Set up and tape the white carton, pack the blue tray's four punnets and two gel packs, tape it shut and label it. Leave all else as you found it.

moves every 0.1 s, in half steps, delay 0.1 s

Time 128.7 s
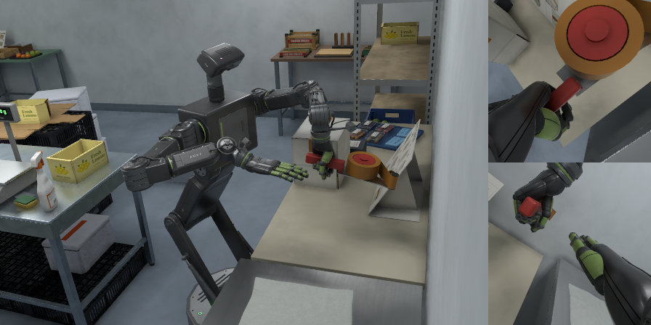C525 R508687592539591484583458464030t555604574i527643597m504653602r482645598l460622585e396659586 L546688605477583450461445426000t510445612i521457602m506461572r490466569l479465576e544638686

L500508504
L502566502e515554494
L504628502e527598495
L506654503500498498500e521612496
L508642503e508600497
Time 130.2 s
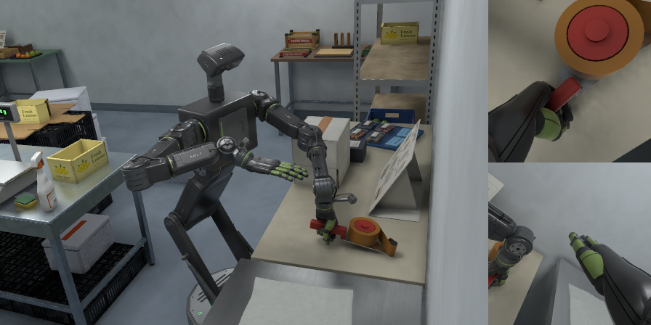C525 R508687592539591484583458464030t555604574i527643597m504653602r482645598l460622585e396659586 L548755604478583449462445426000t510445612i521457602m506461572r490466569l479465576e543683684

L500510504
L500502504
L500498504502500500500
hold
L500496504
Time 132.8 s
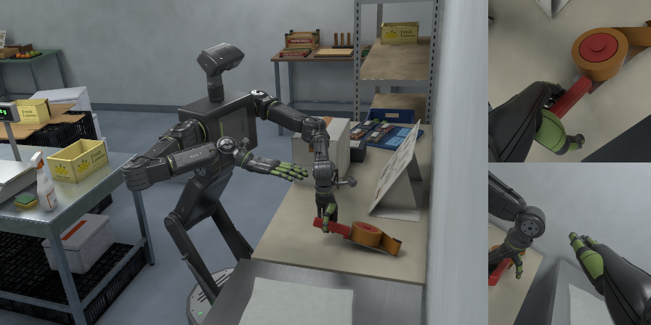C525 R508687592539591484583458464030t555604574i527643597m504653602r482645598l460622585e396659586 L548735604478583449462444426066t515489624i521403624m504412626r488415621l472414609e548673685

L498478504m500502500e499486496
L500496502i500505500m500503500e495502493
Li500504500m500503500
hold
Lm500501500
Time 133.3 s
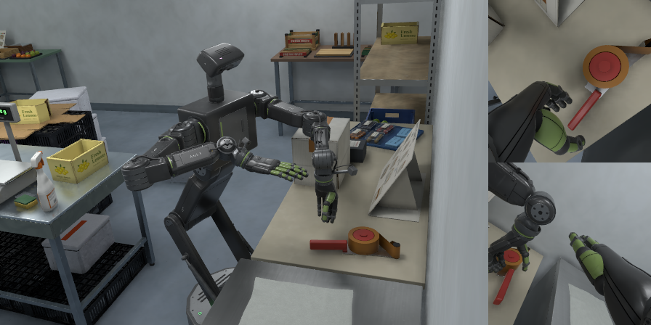C525 R508687592539591484583458464030t555604574i527643597m504653602r482645598l460622585e396659586 L548727604478583449462445426061t515491624i521414625m504415625r488415621l472413609e549669685

hold
L499498506
L501498508
hold
hold
R501498506500498500500 L500498504500502502500t500501500i500499500m500499500r500499500l500499500
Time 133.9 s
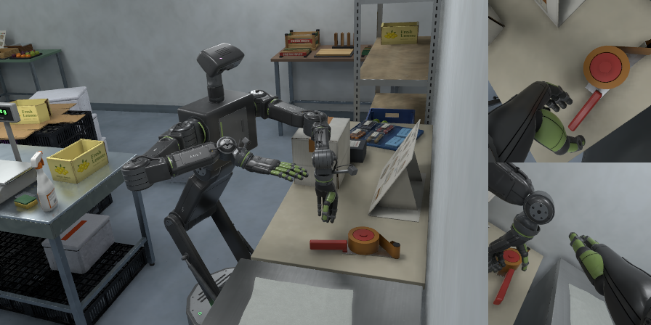C525 R508687592539591484583458464030t555604574i527643597m504653602r482645598l460622585e396659586 L548727605478583449462445426060t515491624i521415625m504415625r488415621l472413609e549669686

R515504524503490506500 L499496506491514505500t500513500i500488500m500487500r500488500l501492498
R531508546507482511500 L501496508483528510500t500521499i500479499m500479500r500478500l501485494
R541510559510478513500 L505494511478534513500t500519499m500481500
R545510564510476515500 L507492511476536515500l499491496
R544510568512472516500 L508486513470540512500m500497500l499495498
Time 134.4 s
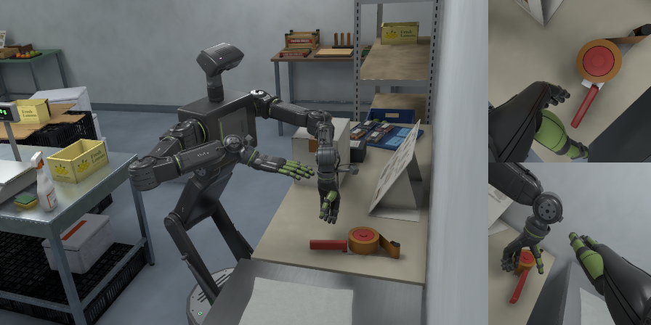C525 R514689601534594493590465473030t555604574i527643597m504653602r482645598l460622585e404658583 L548727606464576446454435439096t515509624i521396625m504396626r488396622l473400604e555671693

R546508572514468514500 L510476517465542508500
R547504580521466511500e569490494 L517466526460546501500e543510574
R548500588525464507500e567494496 L526456533454546494500
R545492592532460500500 L537446543449546486500
R539486589539460493500 L542438551446546477500
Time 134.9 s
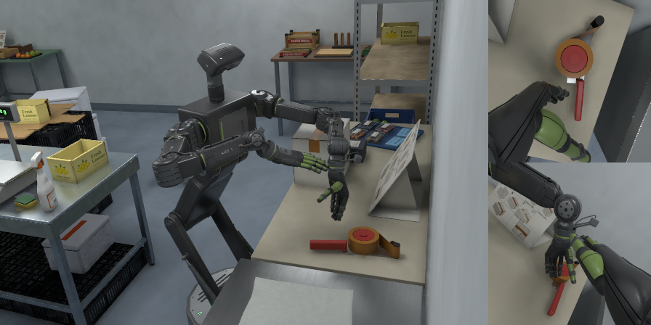C525 R526691622521596517598479497030t555604574i527643597m504653602r482645598l460622585e423656581 L551719611438556444441421487096t515512623i521394624m504393626r488393621l472396603e566675712

R525476574545466481500 L545430562446546465500
R508470551548474472500 L546426570447542455500
R485474520547486461500 L543424576450538448500
R470482494546496457500 L537426577457534442500
R462492479539504458500e429598520 L528434570466526446500
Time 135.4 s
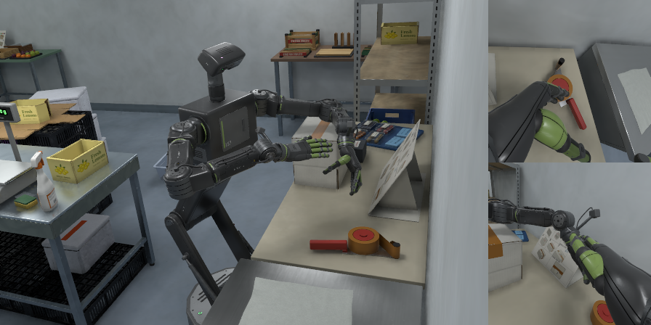C525 R532685640528576559590457512030t555604574i527643597m504653602r482645598l461622585e426670582 L564700628435552445424455547096t515512623i521394624m504393626r488393621l472396603e573676743

R461500473531508463500 L519446561474520450500
R461506469526510467500 L514452554478518453500
R456514466522514470500 L510456552482516453500e489482559
R450522466519516474500 L506460549485514456500e487480557
R446528465517518476500 L502458547487514456500e486482551
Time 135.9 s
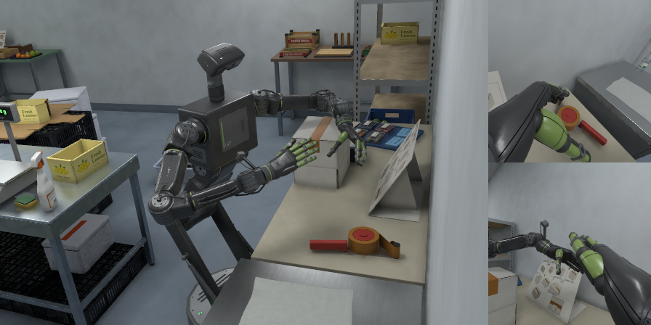C525 R523684633554543572570429490030t555604574i527643597m504653602r482645598l461622585e408697591 L570686645453567442426507567096t515512623i521394624m504393626r488393621l472396603e570673764

R440536464515520478500 L498458546487514454500e484482550
R438540462513520479500 L497462544489512454500
R438540462513520479500e452578609 L493466541491512457500
R442538465512520481500e471576621 L491466537491512457500
R446538467512520483500e487570623 L492470533493510459500
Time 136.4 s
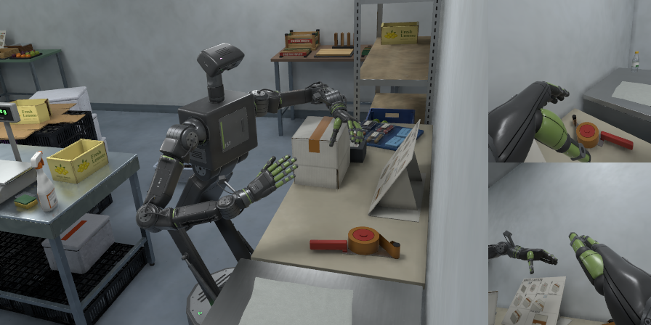C525 R509692622574520564550419468030t555604574i527643597m504653602r482645598l461622585e391719615 L571676657478576439446542573096t515512623i521394624m504393626r488393621l472396603e566668778

R453534472510518485500e499554607 L492474529494508465500
R471518486e503526559 L494484515498504482500
Re502508516
R498500500500498500500 L498500498
hold
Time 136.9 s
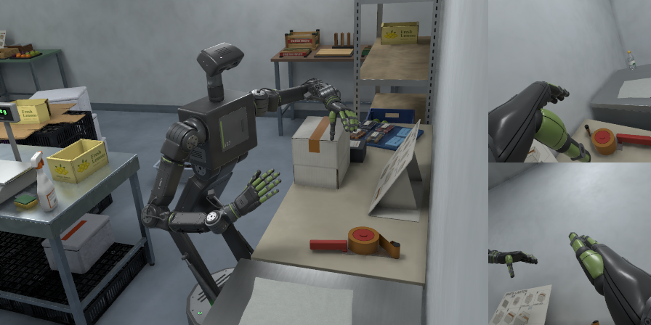C525 R500698616583508555536418457030t555604574i527643597m504653602r482645598l461622585e390730636 L570671663493577437462557573096t515512623i521394624m504393626r488393621l472396603e562665785

hold
hold
L496498500
hold
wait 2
Rt501500500i500500501 L498498500
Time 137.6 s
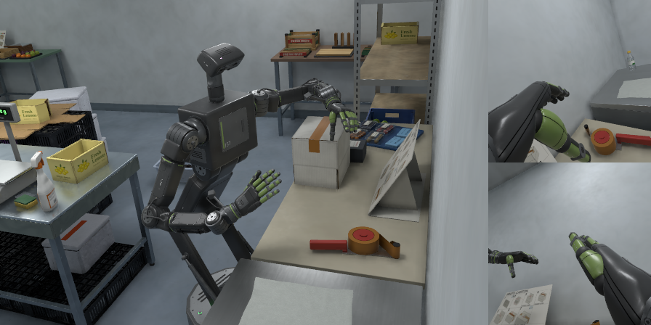C525 R500698616583507556537418457030t555604574i527643597m504653602r482645598l461622585e390730636 L570671662493577437462556573096t515512623i521394624m504393626r488393621l472396603e562666784

Rt514488507i499494507m500496504r500499501
Rt523462524i497486514m500487512r502493507l501498503
Rt509432541i495470523m500471519r503482516l504494508
Rt471412544i495470520m500466518r504473519l508488513
Rt440419527m500468511r504470516l509486513
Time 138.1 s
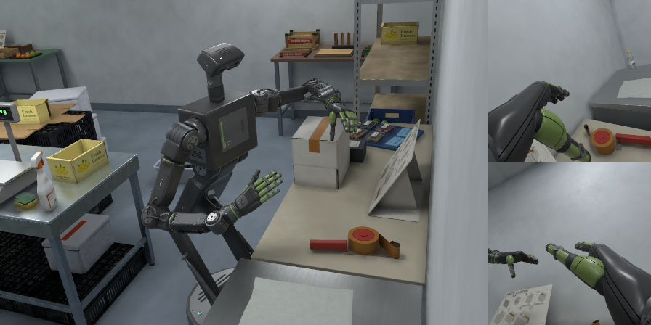C525 R500698616583507556537418457057t575555606i523623616m504632618r484633609l463619590e390730636 L570671662493577437462556573096t515512623i521394624m504393626r488393621l472396603e562666784

Rt448450509i499489505m500481504l506491508
Rt471475498l503495504
Rt490491497l502496503
B500501502
B497508509
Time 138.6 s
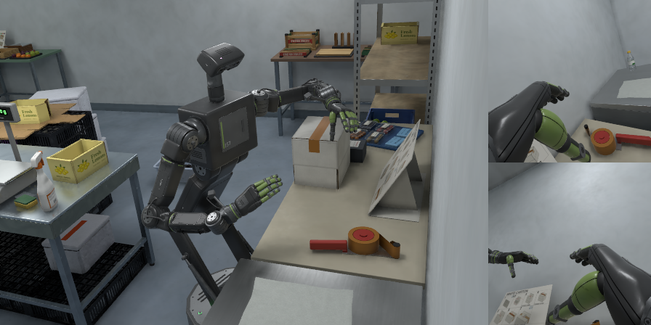C525 R500698616583507556537418457096t516489623i521606624m504607625r488607621l471605602e390730636 L570671662493577437462556573096t515512623i521394624m504393626r488393621l472396603e562666784

B493518521
L501498510498500500500 B489530535
B485540547
B481548556
L501498506 B479553563
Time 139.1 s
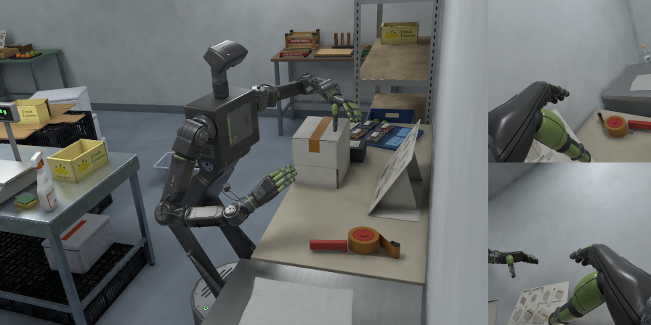C525 R516698637575507566542418461096t515488623i521606624m504607625r488607621l472604602e402730642 L579671691501577436454557568096t515512623i521394624m504393626r488393621l472396603e558665808

B477556567
B477556567
B477555565
B479551561
B483543552
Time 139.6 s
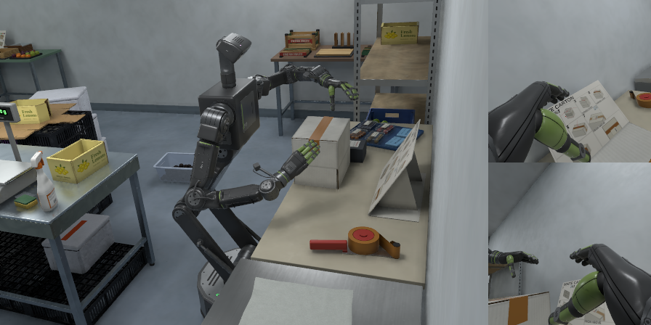C525 R540698687557508582550418473096t515488623i521606624m504607625r488607621l472604602e428730663 L588671755516577438438557554096t515512623i521394624m504393626r488393621l472396603e539666862

B486535542
B490526530
B495514517
hold
hold
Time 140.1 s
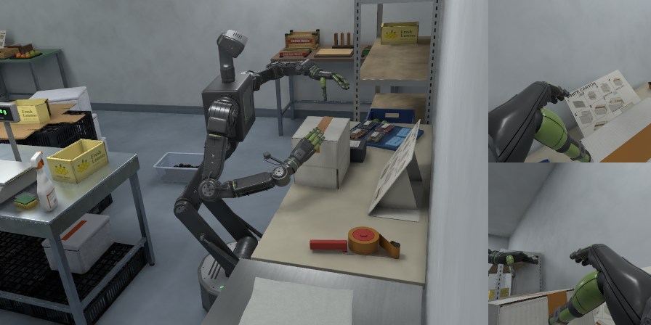C525 R546697713546508588553418479096t515488623i521606624m504607625r488607621l472604602e440730678 L586671787524577440432557546096t515512623i521394624m504393626r488393621l472396603e523666890

hold
hold
hold
hold
hold
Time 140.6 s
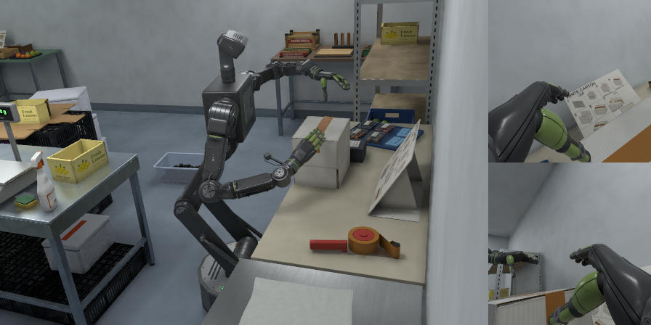C525 R547698712547507588553418479096t515488623i521606624m504607625r488607621l472604602e440730678 L587671785523577441432557547096t515512623i521394624m504393626r488393621l472396603e523666890

R498500498
hold
hold
R498498500
hold
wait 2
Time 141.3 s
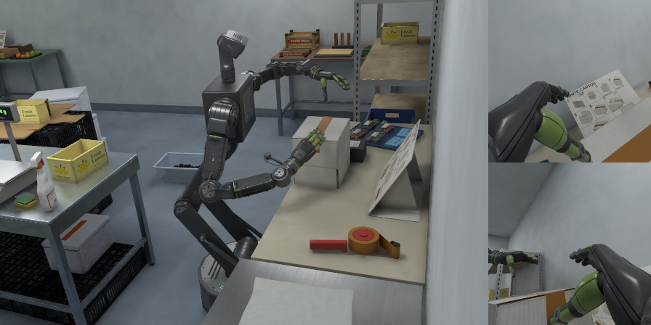C525 R547698712547507588553418479096t515488623i521606624m504607625r488607621l472604602e440730678 L587671785523577441432557547096t515512623i521394624m504393626r488393621l472396603e523666890

hold
L498498500
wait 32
R498502500 L498510504494504501500
R498504500 L497522510488510503500
R498506500 L496526514484512502500
R498506500 L496524514484512500500
R498508500e501506512 L497524512484510500500
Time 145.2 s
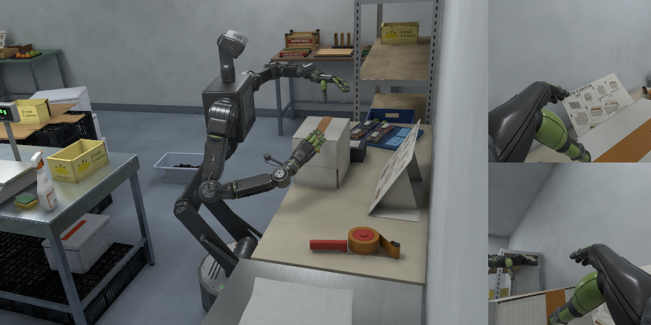C525 R546699712547507588553418479096t515488623i521606624m504607625r488607621l472604602e440730678 L586675787519573434434559546096t515512623i521394624m504393626r488393621l472396603e519666892

R498508498e500508514 L499524512484510502500
R498506498e501506512 L499526512484512502500
R498506498 L499528512484512502500e490552497
R498508500 L499526512482512502500e491558495
R498510500 L498530514482512502500e489560493
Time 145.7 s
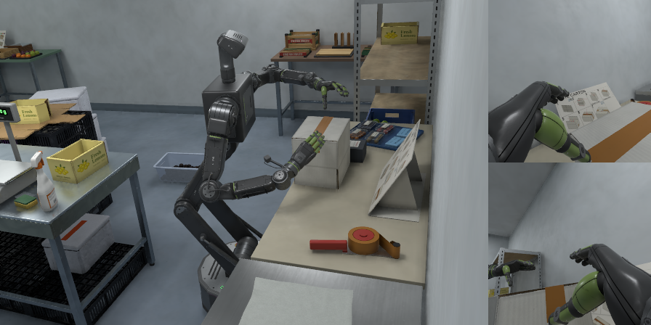C525 R546701711547507588553418479096t515488623i521606624m504607625r488607621l472604602e440732681 L586682790511562422438565543096t515512623i521394624m504393626r488393621l472396603e516673893

R498508500 L496528514482512500500
R498510498 L498540518474520501500
R498518498 L499562528461528503500e486636446
R500522498 L500580536451534506500e489662412
R500522498 L499588540445538507500e502648385
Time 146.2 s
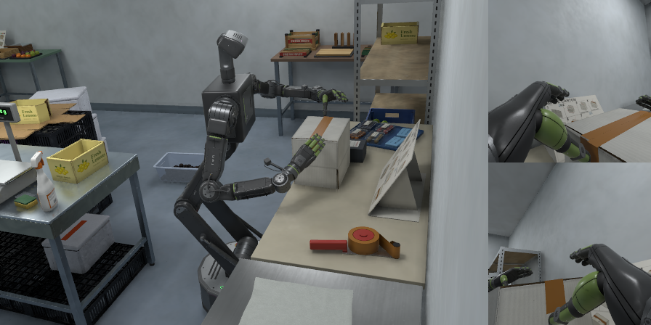C525 R546705711547507588553418479096t515488623i521606624m504607625r488607621l472604602e440733683 L585693795496541409444574536096t515512623i521394624m504393626r488393621l472396603e512697886

R500524498 L496584530453534504500e514610385
R500530498 L495580511469522502500e516572403
R501546504 L493574495486514500500e511548423
R502562514 L490570483e504536434
R506556521 L489554476e496530447
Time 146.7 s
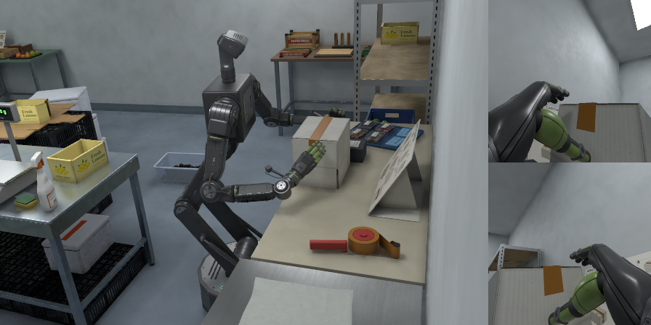C525 R547714712547507588553418479096t515488623i521606624m504607625r488607621l472604602e441734686 L584714802473507404448583521096t515512623i521394624m504393626r488393621l472396603e514724860

R509534523 L489530474e493522461
R509518525 L487514474e489516474
R509506527 L487504472
R509498529500502500500 L488498470
R510496531 L486496470
